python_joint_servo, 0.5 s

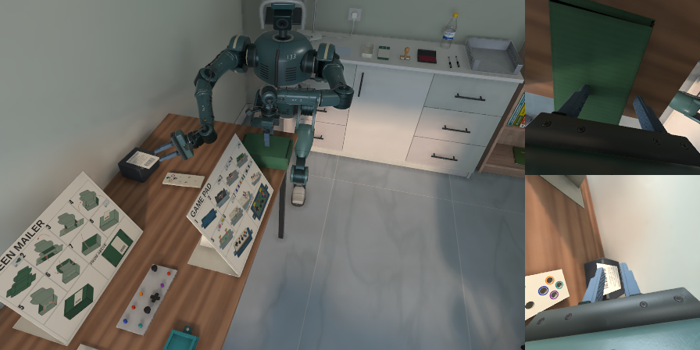R joints 94 11 -122 41 43 -81 27, 728 -335 134, 48 -83 -29, -4 -35 94, 28. L joints 91 21 -85 94 91 -95 -14, 451 40 84, 0 0 -100, -100 -4 0, 79. Torso joints 264. Base. Camera 1690 354 1048, -71 -20 -68, -26 97 -1
right.servo_j([1.646, 0.185, -2.135, 0.713, 0.743, -1.407, 0.465])
right.gripper.move(0.028)
left.servo_j([1.586, 0.361, -1.487, 1.643, 1.587, -1.662, -0.245])
left.gripper.move(0.079)
torso.move(0.264)
base.move(0.000, 0.000, 0.000)

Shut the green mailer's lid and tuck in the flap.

right.servo_j([1.642, 0.183, -2.136, 0.709, 0.743, -1.406, 0.466])
left.servo_j([1.578, 0.362, -1.491, 1.647, 1.584, -1.657, -0.246])
